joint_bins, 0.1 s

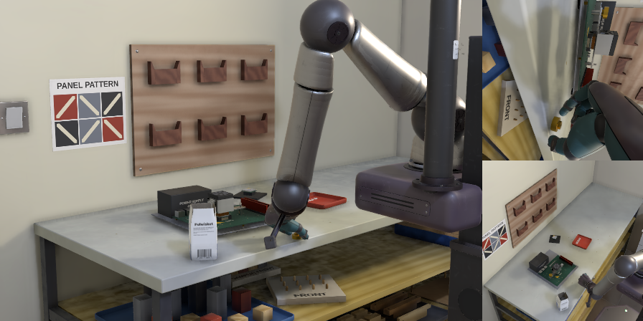R joints -84 58 -21 120 118 -46 -78, 335 161 12, 14 -78 -61, 98 18 0, 20, tips 15 22 125, 15 72 126, 6 44 74, -10 40 66, -21 39 59. Torso joints 726. Base. Camera -819 1132 445, 81 -57 -17, -58 -82 0

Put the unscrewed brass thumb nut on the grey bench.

128 128 128 128 128 128 128 38 128 134 128 128 124 129 128 128 128 128 128 128 128 128 128 128 128 128 128
